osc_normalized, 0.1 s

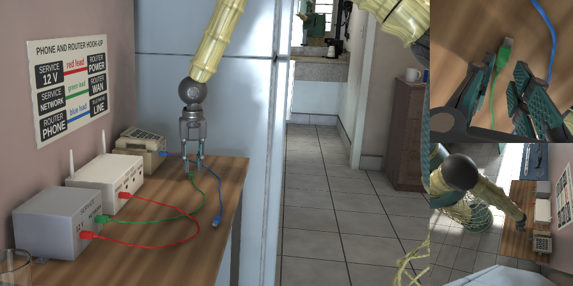R 680 -448 47, -1 0 -100, -100 -7 1, 27. Base. Camera 703 844 490, -7 -96 -28, -100 6 2

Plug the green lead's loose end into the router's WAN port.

[0.002, 0.002, -0.042, 0.000, 0.000, 0.000, 0.52, 0.000, 0.000, 0.000]
